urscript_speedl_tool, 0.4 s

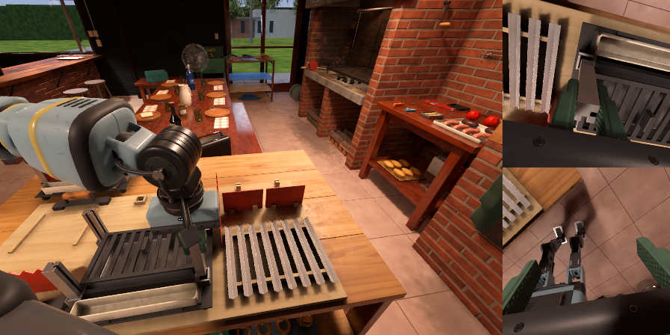R 339 193 156, 0 100 0, 96 0 -29, 110. L -111 362 252, 0 100 0, -99 0 -15, 20. Base. Head 17 34. Camera 527, 0 57 83, 100 0 0

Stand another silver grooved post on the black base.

speedl(in_tool([0.000, 0.000, 0.000, 0.00, 0.00, 0.00]), a=5) # right
rq_move(0) # right
speedl(in_tool([0.000, -0.001, 0.077, 0.00, 0.00, 0.00]), a=5) # left
rq_move(255) # left
set_base([0.000, 0.000, 0.000])
set_head([0.00, 0.00])
